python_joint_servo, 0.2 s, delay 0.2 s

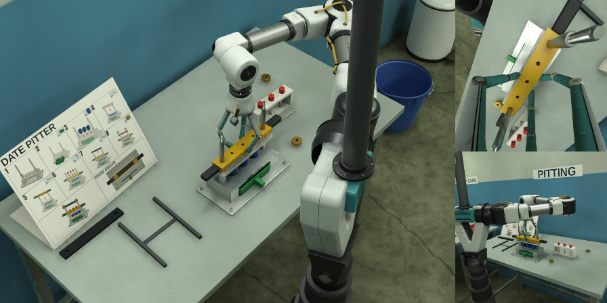R joints 98 72 -90 129 -87 93 -105, 360 -252 138, -1 -1 -100, 95 -32 -1, 42, tips 0 -33 199, 21 13 198, -21 13 199. Torso joints 297. Base. Camera -115 945 1503, 27 -62 -74, -92 -39 0
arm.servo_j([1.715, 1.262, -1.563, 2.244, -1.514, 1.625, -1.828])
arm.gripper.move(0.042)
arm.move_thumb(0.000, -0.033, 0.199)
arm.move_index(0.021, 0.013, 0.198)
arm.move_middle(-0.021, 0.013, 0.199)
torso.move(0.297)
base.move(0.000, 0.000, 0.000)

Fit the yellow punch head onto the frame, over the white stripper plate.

arm.servo_j([1.714, 1.264, -1.563, 2.244, -1.514, 1.624, -1.830])
arm.gripper.move(0.048)
arm.move_thumb(0.000, -0.037, 0.199)
arm.move_index(0.024, 0.015, 0.198)
arm.move_middle(-0.024, 0.015, 0.198)
